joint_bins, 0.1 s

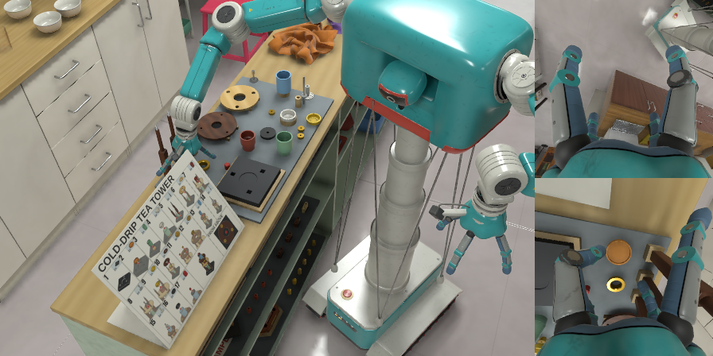R joints 52 62 -75 74 79 -56 127, 508 -454 900, 14 -3 -99, -22 -98 0, 66, tips 0 -40 123, 92 0 112, 0 40 123, -90 0 114. L joints 58 82 -38 108 98 -105 131, 405 399 1213, 0 0 -100, 0 -100 0, 126, tips 0 73 123, 73 0 123, 0 -73 123, -73 0 123. Torso joints 598. Base. Camera 1105 620 2118, -44 -52 -73, -73 69 -5

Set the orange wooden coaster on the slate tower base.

125 122 128 120 127 132 125 134 128 128 128 128 128 128 128 128 128 128 128 128 128 128 128 128 128 128 128 255 128 128 128 128 128 128 128 128 128 128 128 128 128 128 128 128
